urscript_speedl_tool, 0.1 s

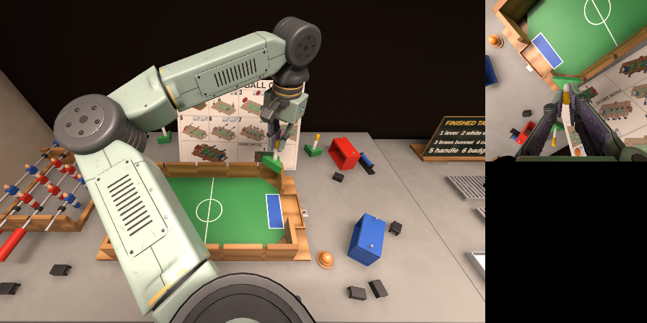R 95 359 412, 0 100 0, -79 0 61, 10. Base. Head 0 46. Camera 549, 0 72 69, 100 0 0

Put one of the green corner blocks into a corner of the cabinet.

speedl(in_tool([0.012, 0.005, 0.150, 0.02, 0.01, 0.07]), a=5)
rq_move(255)
set_base([0.000, 0.000, 0.00])
set_head([0.00, 0.00])
